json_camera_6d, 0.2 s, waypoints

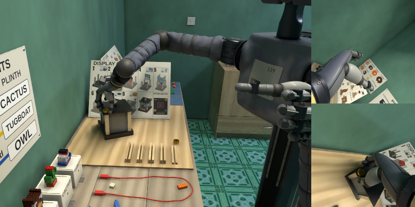R -210 24 1073, -2 91 40, -81 -25 53, 31, tips 15 23 125, 24 70 125, 6 70 125, -10 40 66, -21 39 59. L 152 -14 360, -98 -11 -18, -16 -19 97, 96, tips 15 12 123, 21 -106 124, 4 -106 125, -13 -107 122, -28 -104 102. Base. Camera 608, 3 -92 -40
{"right": {"position": [-0.210, 0.024, 1.073], "rotation": [-0.586, 0.316, -0.746, -0.810, -0.255, 0.529], "gripper": 0.031, "thumb": [0.015, 0.023, 0.125], "index": [0.024, 0.070, 0.125], "middle": [0.006, 0.070, 0.125], "ring": [-0.010, 0.040, 0.066], "little": [-0.021, 0.039, 0.059]}, "left": {"position": [0.152, -0.014, 0.360], "rotation": [0.138, -0.975, -0.172, -0.155, -0.192, 0.969], "gripper": 0.096, "thumb": [0.015, 0.012, 0.123], "index": [0.021, -0.106, 0.124], "middle": [0.004, -0.106, 0.125], "ring": [-0.013, -0.107, 0.122], "little": [-0.028, -0.104, 0.102]}, "base": [0.000, 0.000, 0.000]}

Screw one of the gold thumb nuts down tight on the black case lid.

{"right": {"position": [-0.211, 0.025, 1.073], "rotation": [-0.470, 0.343, -0.813, -0.882, -0.206, 0.423], "gripper": 0.031, "thumb": [0.015, 0.023, 0.125], "index": [0.024, 0.070, 0.126], "middle": [0.006, 0.070, 0.125], "ring": [-0.010, 0.041, 0.065], "little": [-0.021, 0.039, 0.059]}, "left": {"position": [0.151, -0.014, 0.360], "rotation": [0.138, -0.976, -0.171, -0.155, -0.192, 0.969], "gripper": 0.096, "thumb": [0.015, 0.012, 0.123], "index": [0.021, -0.106, 0.124], "middle": [0.004, -0.106, 0.125], "ring": [-0.013, -0.107, 0.122], "little": [-0.028, -0.104, 0.102]}, "base": [0.000, 0.000, 0.000]}
